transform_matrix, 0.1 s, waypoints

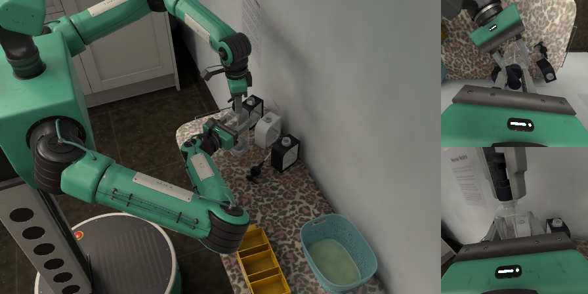R 599 -32 917, 90 44 0, 44 -90 0, 56. L 586 -39 981, 0 0 -100, 21 98 0, 31. Base. Camera 235 -1018 1882, 19 67 -72, 94 -34 -6
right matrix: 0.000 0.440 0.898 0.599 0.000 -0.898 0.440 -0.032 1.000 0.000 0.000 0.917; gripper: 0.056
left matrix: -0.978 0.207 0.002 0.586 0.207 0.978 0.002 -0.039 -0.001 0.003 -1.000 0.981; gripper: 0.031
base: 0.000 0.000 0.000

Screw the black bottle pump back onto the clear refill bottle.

right matrix: -0.007 0.441 0.897 0.599 0.010 -0.897 0.441 -0.031 1.000 0.012 0.002 0.917; gripper: 0.049
left matrix: -0.433 0.901 0.000 0.585 0.901 0.433 0.002 -0.038 0.002 0.001 -1.000 0.980; gripper: 0.000
